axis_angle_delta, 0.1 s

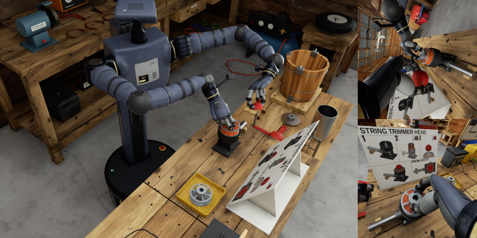R 536 192 1013, 19 44 -88, 92 -38 0, 31, tips 15 20 124, 23 64 125, 5 67 125, -10 43 56, -22 42 51. L 536 338 1050, 52 -25 -82, 13 97 -21, 44, tips 15 -16 124, 24 -75 125, 6 -75 125, -10 -43 56, -22 -42 51. Base. Camera 1269 -580 1971, -61 41 -67, 54 84 3

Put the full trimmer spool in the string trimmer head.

right position: 0.0 0.0 -0.7; gripper: 1.6; thumb: 0.2 3.2 -1.0; index: -0.1 -1.6 -0.5; middle: 0.0 -1.5 -0.6; ring: 0.0 0.0 0.0; little: 0.0 0.0 0.0
left position: 0.0 0.0 0.0; rotation: 0.90 -0.43 0.06 0.1; gripper: 2.9; thumb: 0.1 -2.7 -0.6; index: -0.2 1.4 -0.3; middle: 0.0 1.3 -0.4; ring: 0.0 0.0 0.0; little: 0.0 0.0 0.0
base: 0.0 0.0 0.0
